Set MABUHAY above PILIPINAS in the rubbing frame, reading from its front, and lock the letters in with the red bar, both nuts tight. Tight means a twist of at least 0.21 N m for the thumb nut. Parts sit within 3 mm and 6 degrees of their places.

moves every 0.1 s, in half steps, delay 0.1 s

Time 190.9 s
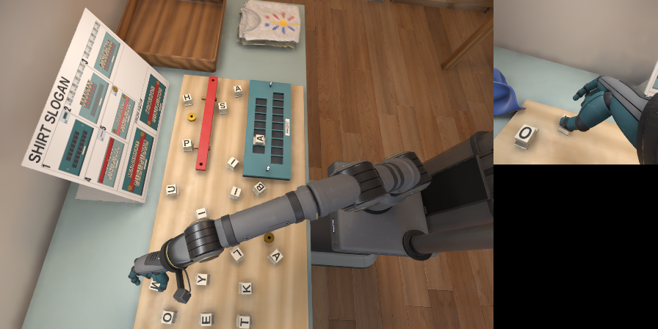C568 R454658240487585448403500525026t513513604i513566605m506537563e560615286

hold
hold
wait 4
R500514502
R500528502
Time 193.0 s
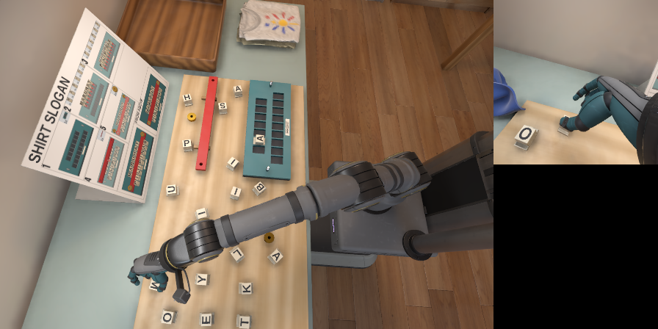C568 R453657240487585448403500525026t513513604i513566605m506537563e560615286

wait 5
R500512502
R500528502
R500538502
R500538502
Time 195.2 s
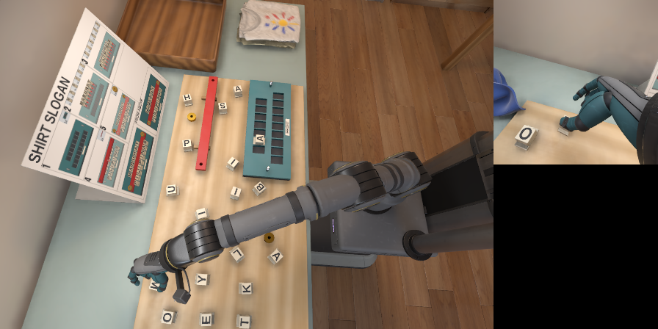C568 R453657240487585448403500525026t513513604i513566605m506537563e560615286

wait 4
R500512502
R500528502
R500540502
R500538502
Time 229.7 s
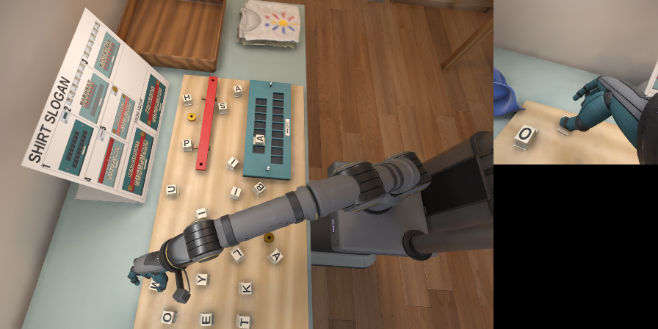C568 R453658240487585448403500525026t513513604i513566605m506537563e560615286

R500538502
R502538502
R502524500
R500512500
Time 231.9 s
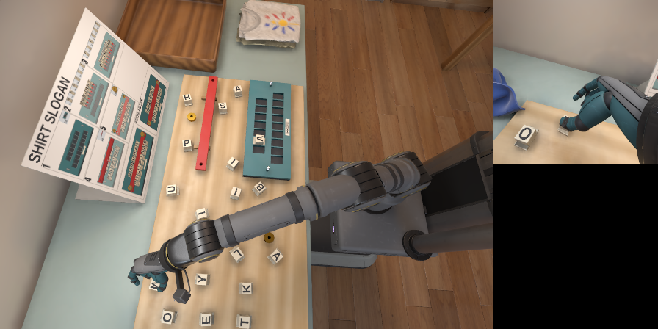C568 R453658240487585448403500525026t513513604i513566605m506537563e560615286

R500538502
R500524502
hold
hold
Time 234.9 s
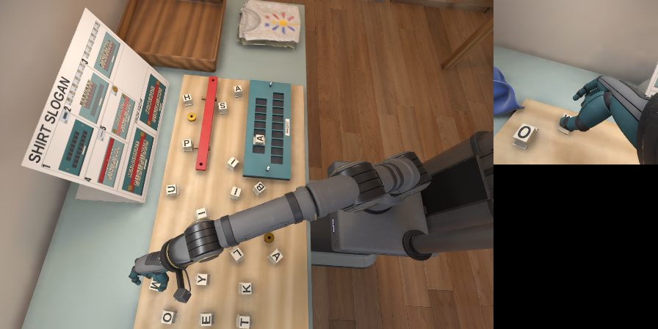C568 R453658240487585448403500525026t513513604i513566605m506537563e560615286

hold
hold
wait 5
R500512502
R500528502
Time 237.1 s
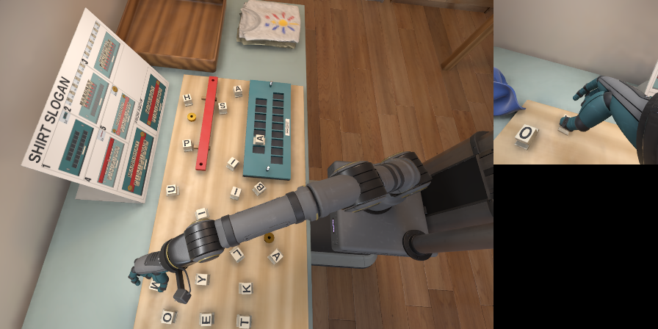C568 R454657240487585448403500525026t513513604i513566605m506537563e560615286

hold
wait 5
R500512502
R500528502
R500538502
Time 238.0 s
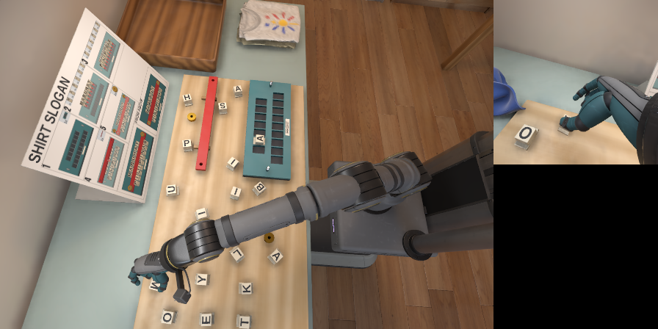C568 R453659240487585448403500525026t513513604i513566605m506537563e560615286

R500538502
R500524502
R500512502
hold
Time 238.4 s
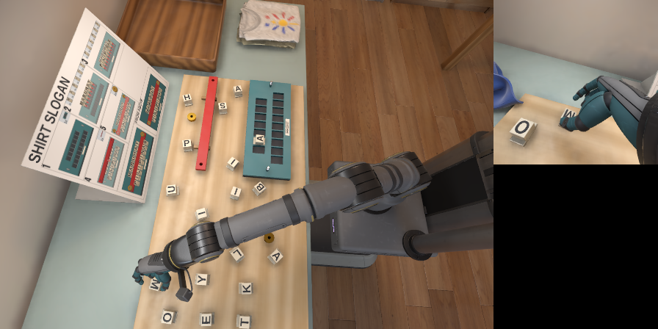C568 R453665240487585448403500525026t513513604i513566605m506537563e559616286

hold
hold
R500470502
R500446502
R500448502
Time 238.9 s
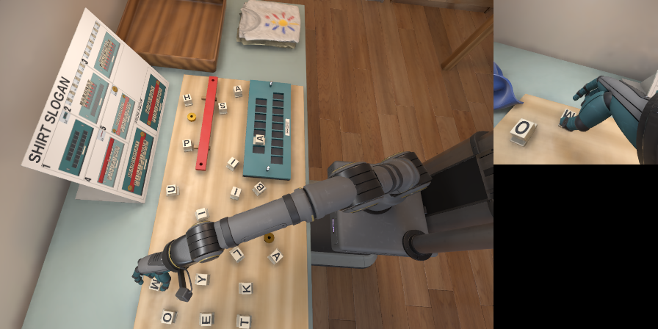C568 R453661240487585448403500525026t513513604i513566605m506537563e560615286

R500472502
hold
hold
hold
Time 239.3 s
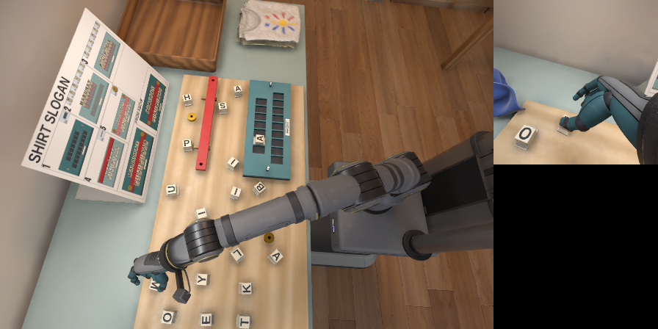C568 R453657240487585448403500525026t513513604i513566605m506537563e560615286

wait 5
R500512502
R500528502
R500538500
R500538500
R500524500
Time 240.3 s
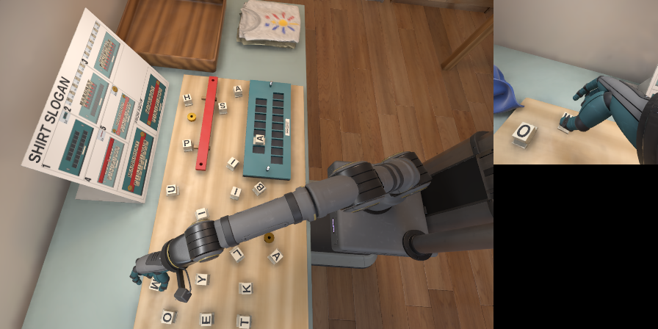C568 R453662240487585448403500525026t513513604i513566605m506537563e559616286

R500512502
hold
hold
hold
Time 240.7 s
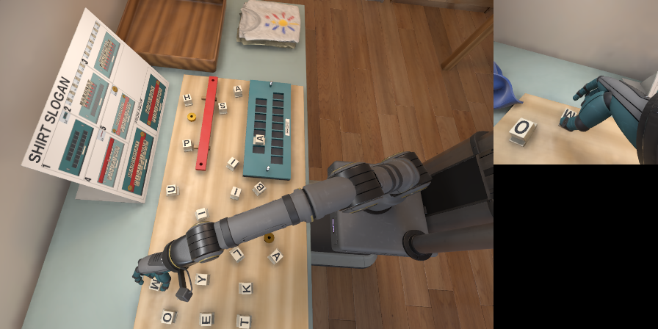C568 R453665240487585448403500525026t513513604i513566605m506537563e559616286

R502470502
R502446502
R500446502
hold
hold
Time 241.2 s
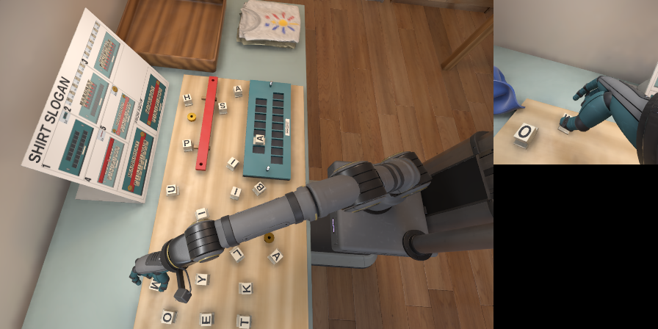C568 R453658240487585448403500525026t513513604i513566605m506537563e560615286

hold
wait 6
R500512502
R500528502
R500538502
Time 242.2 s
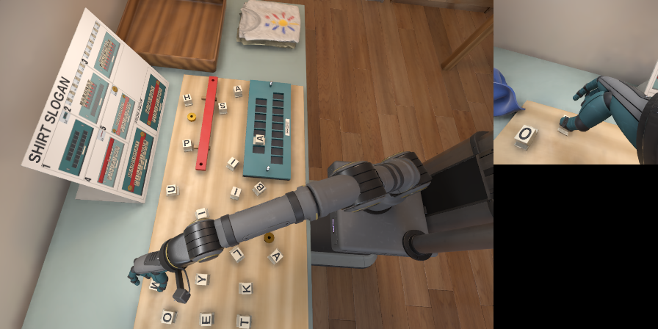C568 R453658240487585448403500525026t513513604i513566605m506537563e560615286

R500538502
R500524500
R502512500
hold
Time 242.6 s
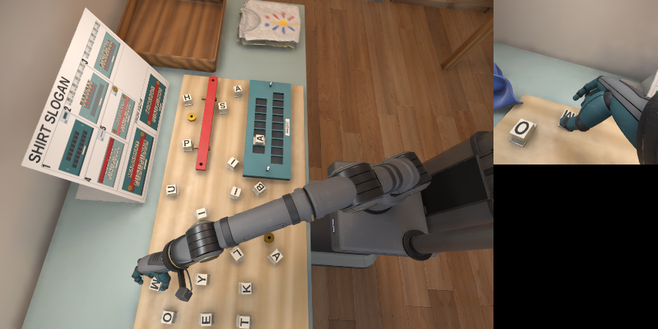C568 R453664240487585448403500525026t513513604i513566605m506537563e559616286

R500500502
hold
hold
R500470502
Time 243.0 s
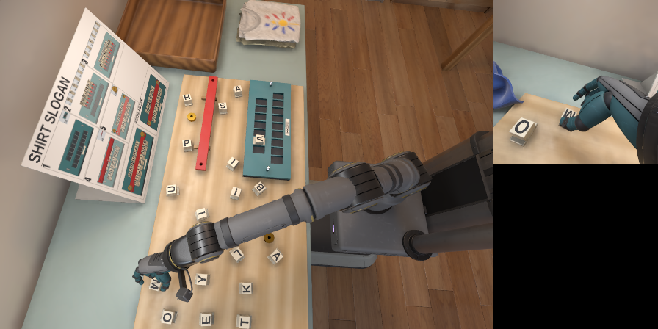C568 R453665240487585448403500525026t513513604i513566605m506537563e559616286

R500446502
R500446502
hold
R500492502
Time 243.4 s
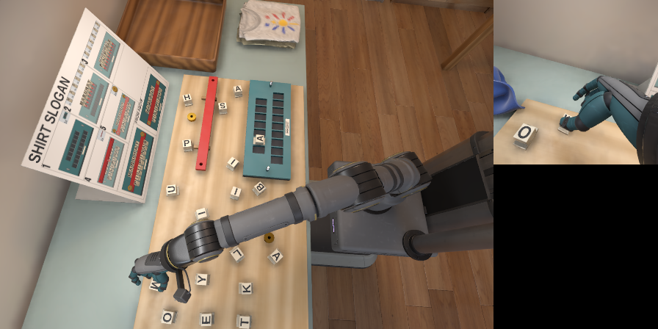C568 R453658240487585448403500525026t513513604i513566605m506537563e560615286

hold
hold
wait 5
R500512502
R500528502
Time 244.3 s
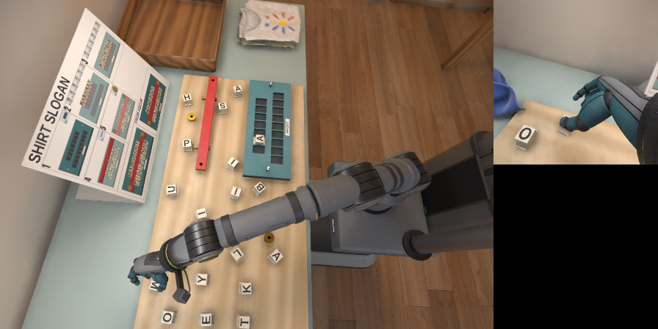C568 R453657240487585448403500525026t513513604i513566605m506537563e560615286

R500538502
R500538502
R500526500
hold
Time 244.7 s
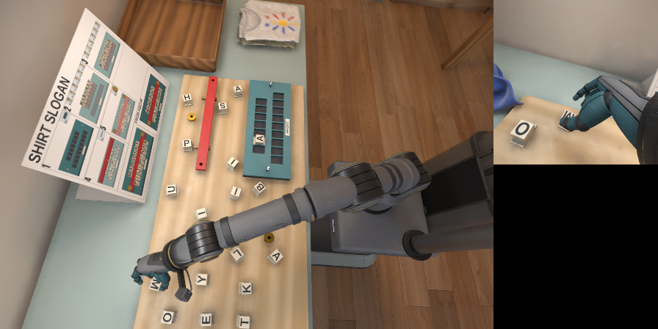C568 R453664240487585448403500525026t513513604i513566605m506537563e559616286

hold
hold
R500470502
R500446502
R500446502
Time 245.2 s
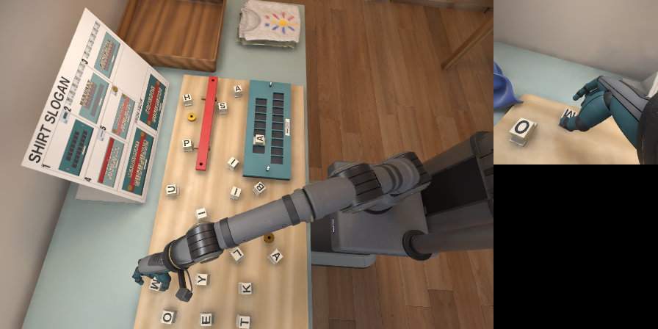C568 R453663240487585448403500525026t513513604i513566605m506537563e559616286

hold
hold
R500498502
hold
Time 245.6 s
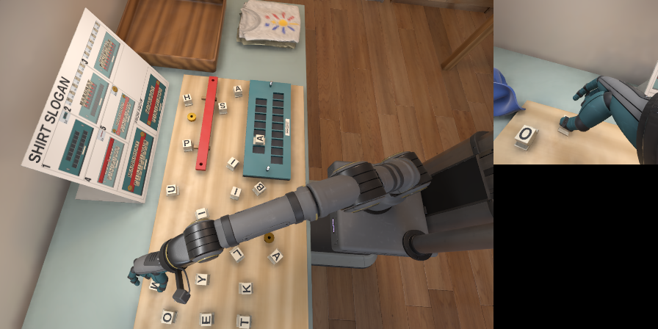C568 R453657240487585448403500525026t513513604i513566605m506537563e560615286

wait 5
R500512502
R500528502
R500538502
R500538502
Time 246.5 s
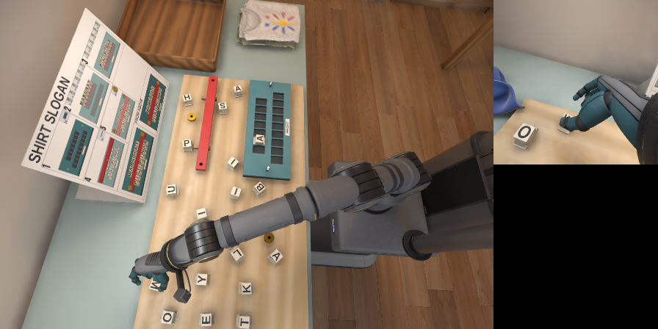C568 R453661240487585448403500525026t513513604i513566605m506537563e559616286

R500524502
R502512502
hold
hold
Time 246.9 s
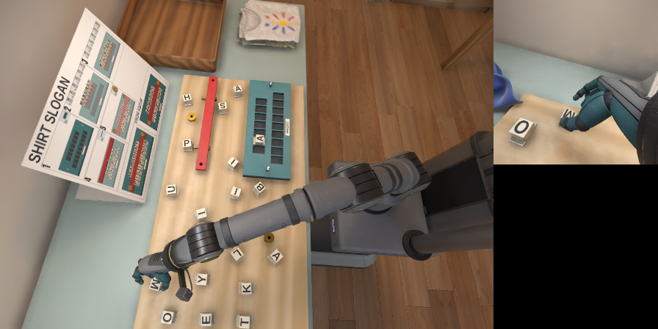C568 R453665240487585448403500525026t513513604i513566605m506537563e559616286

hold
R500470502
R500446502
R500446502
hold
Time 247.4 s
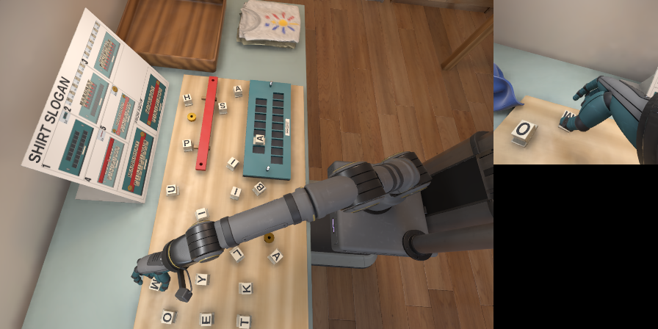C568 R454659240487585448403500525026t513513604i513566605m506537563e560615286

hold
hold
hold
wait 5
R500512502
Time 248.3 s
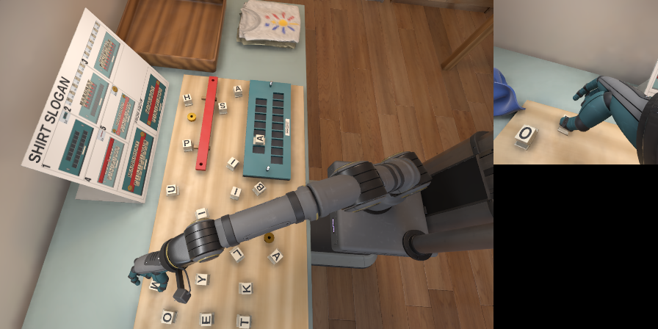C568 R453657240487585448403500525026t513513604i513566605m506537563e560615286

R500528502
R500538502
R500538502
R500524500
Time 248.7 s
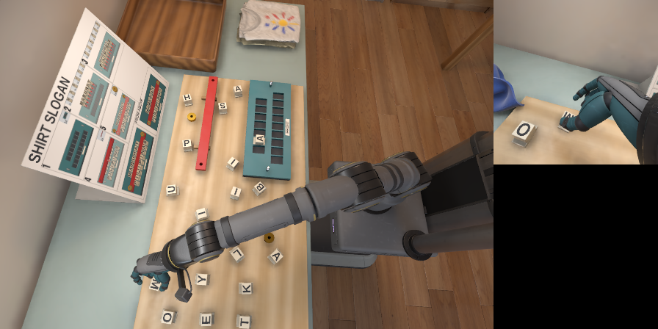C568 R453663240487585448403500525026t513513604i513566605m506537563e559616286

R500512500
hold
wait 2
R500470502
R500446502
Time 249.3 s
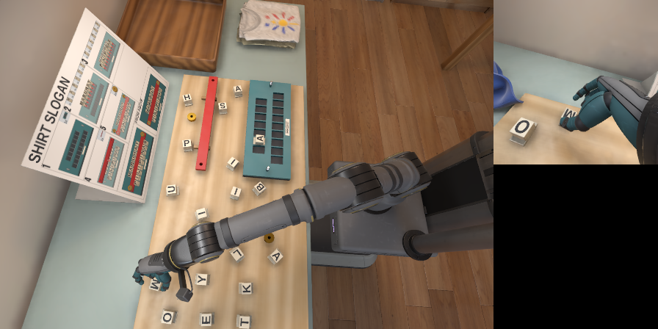C568 R453665240487585448403500525026t513513604i513566605m506537563e559616286

R500446502
hold
hold
hold
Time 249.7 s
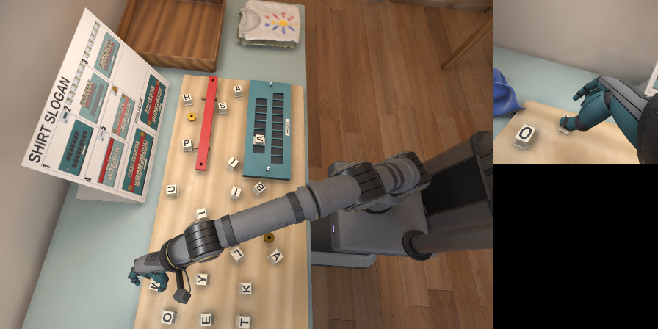C568 R453657240487585448403500525026t513513604i513566605m506537563e560615286

hold
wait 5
R500512502
R500528502
R500538502
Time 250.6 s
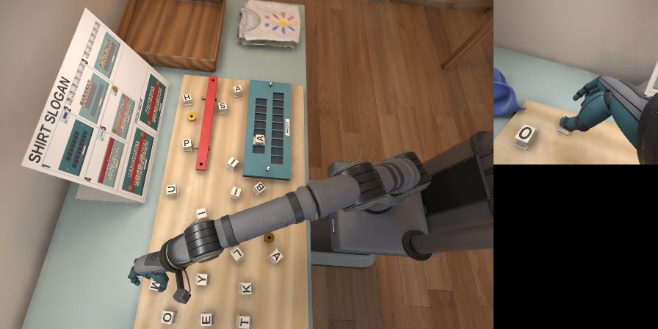C568 R453659240487585448403500525026t513513604i513566605m506537563e560615286

R500538502
R500524502
R500512502
hold
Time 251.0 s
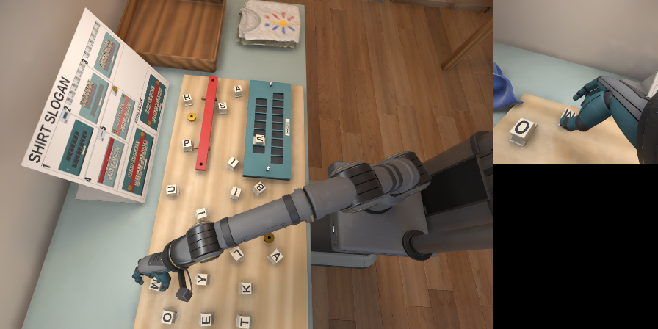C568 R453665240487585448403500525026t513513604i513566605m506537563e559616286

hold
hold
R500470502
R500446502
R500448502
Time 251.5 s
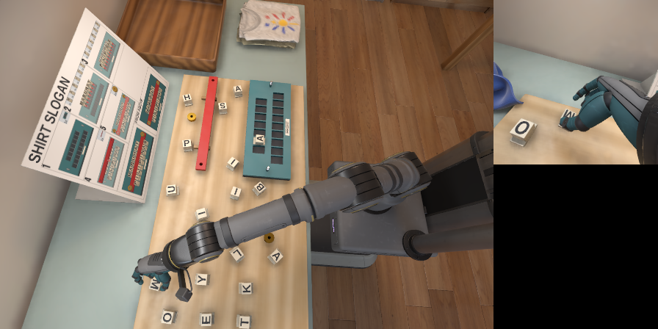C568 R453662240487585448403500525026t513513604i513566605m506537563e559616286

R500472502
hold
hold
hold
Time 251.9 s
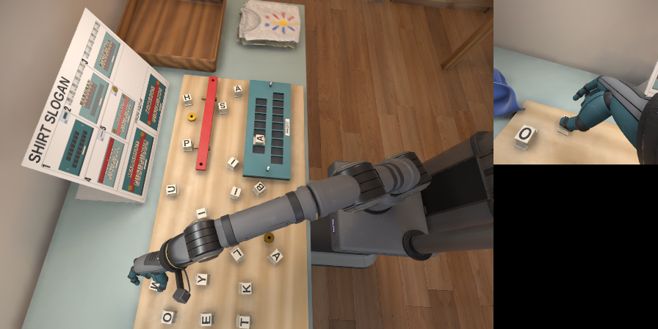C568 R453657240487585448403500525026t513513604i513566605m506537563e560615286

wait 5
R500512502
R500528502
R500538500
R500538500
R502524500
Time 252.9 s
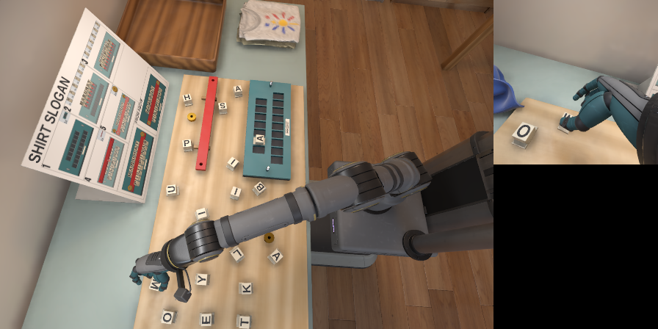C568 R453662240487585448403500525026t513513604i513566605m506537563e559616286

R502512502
hold
hold
hold
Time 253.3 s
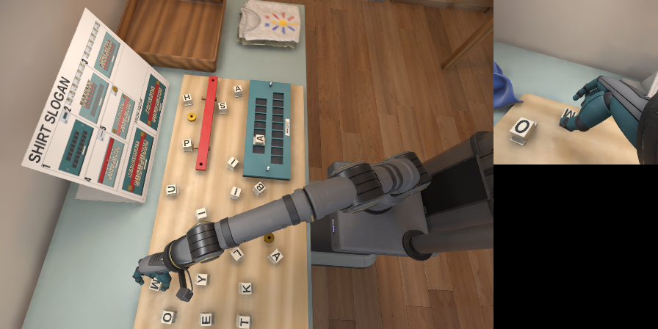C568 R453665240487585448403500525026t513513604i513566605m506537563e559616286

R500470502
R500446502
R500446502
hold
hold
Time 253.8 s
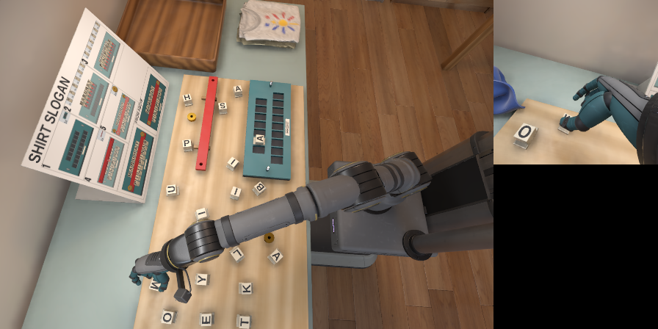C568 R453658240487585448403500525026t513513604i513566605m506537563e560615286

hold
hold
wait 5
R500512502
R500528502
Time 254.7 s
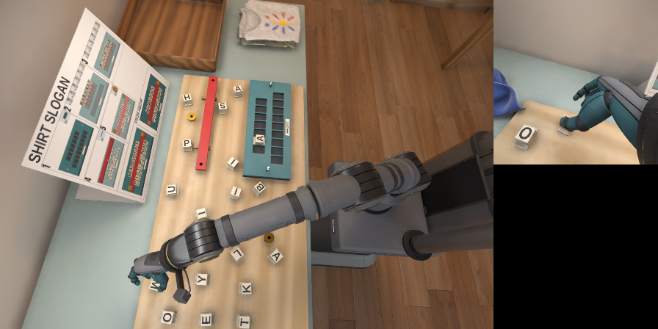C568 R453658240487585448403500525026t513513604i513566605m506537563e560615286

R500538502
R500538502
R500524502
R500512502
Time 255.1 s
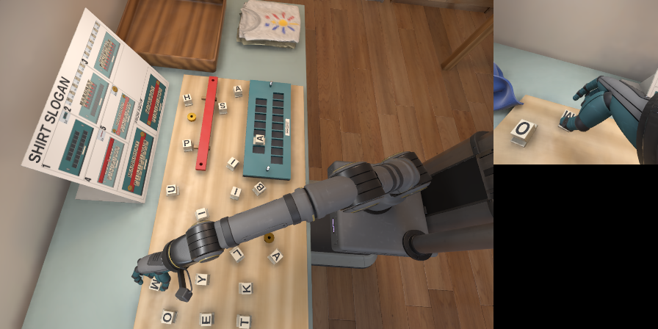C568 R453664240487585448403500525026t513513604i513566605m506537563e559616286

hold
hold
hold
R500470500
R500446500
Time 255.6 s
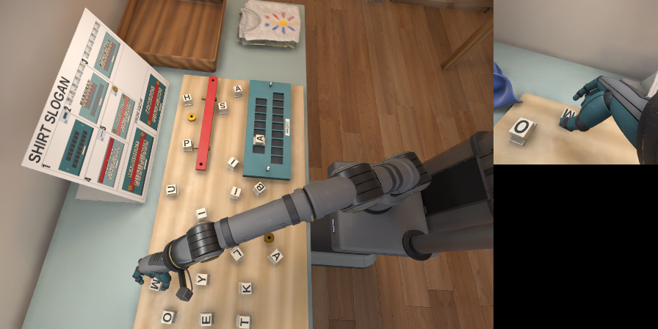C568 R453664240487585448403500525026t513513604i513566605m506537563e559616286

R500448502
R500472502
hold
hold
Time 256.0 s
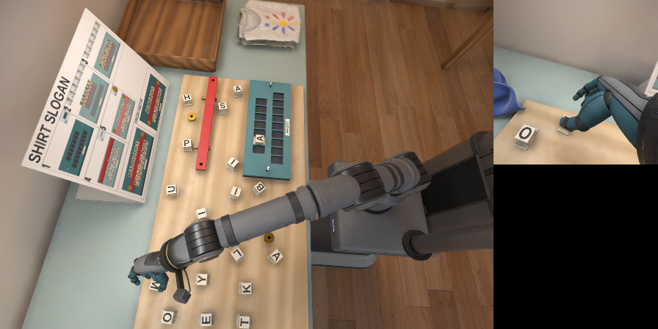C568 R453657240487585448403500525026t513513604i513566605m506537563e560615286

hold
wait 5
R500512502
R500528502
R500538502
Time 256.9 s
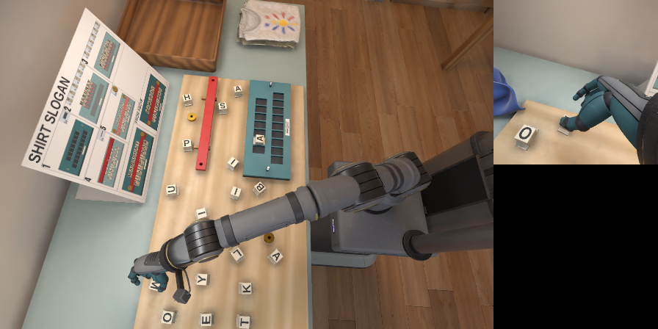C568 R453659240487585448403500525026t513513604i513566605m506537563e560615286

R500538502
R500526502
hold
hold
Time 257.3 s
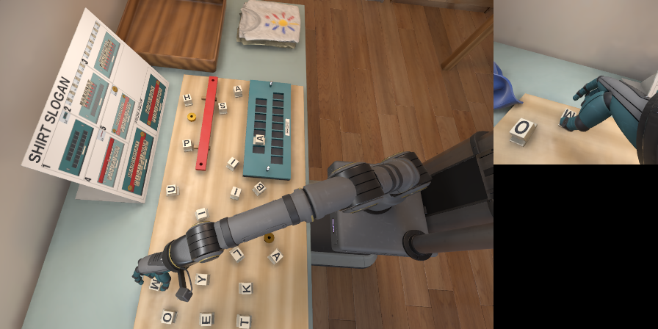C568 R453665240487585448403500525026t513513604i513566605m506537563e559616286

hold
R500470502
R500444502
R500446502
hold
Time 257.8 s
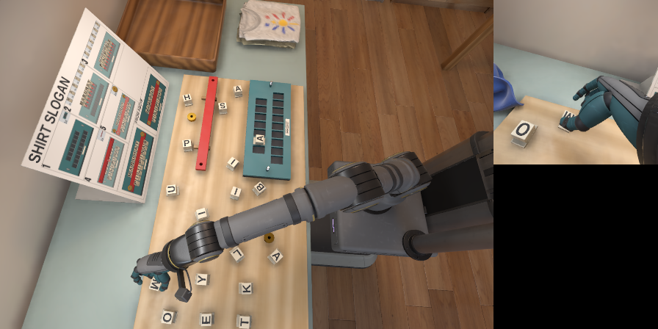C568 R453659240487585448403500525026t513513604i513566605m506537563e560615286

R500492500
hold
hold
hold
